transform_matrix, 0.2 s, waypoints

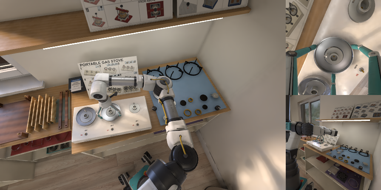R 566 -102 874, 0 -1 -100, -86 51 0, 134, tips 0 -72 200, 64 38 199, -64 37 199. Base. Head -39 60. Camera 135 -49 1765, 38 -31 -87, -63 -77 0
matrix: -0.509 -0.861 0.000 0.566 -0.861 0.509 -0.008 -0.102 0.007 -0.004 -1.000 0.874; gripper: 0.134; thumb: 0.000 -0.072 0.200; index: 0.064 0.038 0.199; middle: -0.064 0.037 0.199
base: 0.000 0.000 0.000
head: -0.688 1.051

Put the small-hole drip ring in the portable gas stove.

matrix: -0.509 -0.861 0.001 0.566 -0.861 0.509 -0.008 -0.103 0.006 -0.005 -1.000 0.873; gripper: 0.122; thumb: 0.000 -0.073 0.200; index: 0.064 0.038 0.200; middle: -0.064 0.036 0.199
